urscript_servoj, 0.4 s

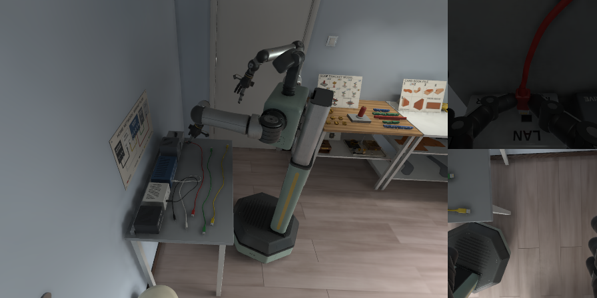R joints -8 119 33 141 -64 21 -133, 411 -277 309, 30 13 -95, 43 -91 0, 126, tips 0 -75 145, 23 74 147, 0 74 147, -23 74 147. L joints 91 9 -111 82 -70 -23 89, 633 52 50, 42 13 -90, -26 96 2, 8, tips 0 14 144, 23 -77 146, 0 -12 146, -23 -77 145. Torso joints 675. Base. Camera -70 1124 1016, 29 -72 -63, -91 -41 5
servoj([-0.1483, 2.0704, 0.5767, 2.4555, -1.1220, 0.3733, -2.3277]) # right
rq_move(0) # right
set_thumb([0.000, -0.075, 0.145]) # right
set_index([0.023, 0.074, 0.147]) # right
set_middle([0.000, 0.074, 0.147]) # right
set_ring([-0.023, 0.074, 0.147]) # right
servoj([1.5827, 0.1630, -1.9287, 1.4396, -1.2249, -0.4037, 1.5503]) # left
rq_move(238) # left
set_thumb([0.000, 0.014, 0.144]) # left
set_index([0.023, -0.077, 0.146]) # left
set_middle([0.000, -0.012, 0.146]) # left
set_ring([-0.023, -0.077, 0.145]) # left
set_torso([0.675])
set_base([0.000, 0.000, 0.0000])

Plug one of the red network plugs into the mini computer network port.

servoj([1.5817, 0.1896, -1.9188, 1.4099, -1.1928, -0.3826, 1.5094]) # left
rq_move(255) # left
set_thumb([0.000, -0.002, 0.137]) # left
set_middle([0.000, 0.012, 0.134]) # left
set_base([0.000, 0.000, -0.0002])
